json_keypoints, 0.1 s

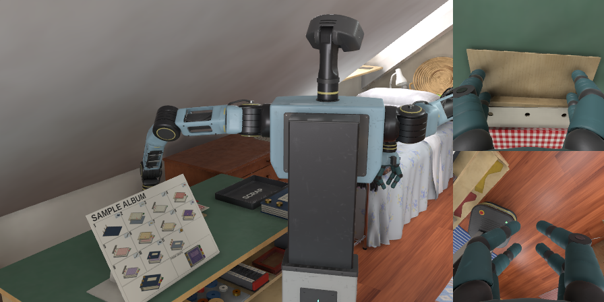R 469 -211 142, 0 0 -100, 42 -91 0, 20, tips 19 -18 131, 19 18 131, -19 18 131, -19 -18 131. L 206 662 19, -7 3 -100, 43 90 0, 112, tips 19 66 131, 19 -66 131, -19 -66 131, -19 66 131. Base. Camera -1458 -69 850, 93 24 -29, 24 -97 -3
{"right": {"points": [469.2, -211.5, 262.2, 460.9, -193.2, 142.2, 477.7, -229.6, 142.2], "thumb": [18.6, -18.1, 130.8], "index": [18.6, 18.2, 130.9], "middle": [-18.6, 18.3, 130.9], "ring": [-18.6, -18.3, 130.9]}, "left": {"points": [214.2, 658.5, 139.0, 234.4, 721.8, 19.4, 178.2, 602.7, 19.3], "thumb": [18.6, 66.1, 131.0], "index": [18.6, -66.4, 131.1], "middle": [-18.6, -65.8, 131.1], "ring": [-18.6, 66.4, 131.0]}, "base": [0.0, 0.0, 0.000]}

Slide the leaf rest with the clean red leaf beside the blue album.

{"right": {"points": [469.4, -211.2, 262.3, 461.0, -192.8, 142.3, 477.8, -229.3, 142.3], "thumb": [18.6, -18.4, 130.3], "index": [18.6, 18.4, 130.5], "middle": [-18.6, 18.4, 130.5], "ring": [-18.6, -18.4, 130.5]}, "left": {"points": [214.8, 658.4, 137.5, 235.0, 721.9, 17.9, 178.6, 602.8, 17.8], "thumb": [18.6, 65.3, 130.7], "index": [18.6, -66.0, 130.6], "middle": [-18.6, -63.2, 132.0], "ring": [-18.6, 63.6, 131.4]}, "base": [7.4, -3.7, 0.000]}
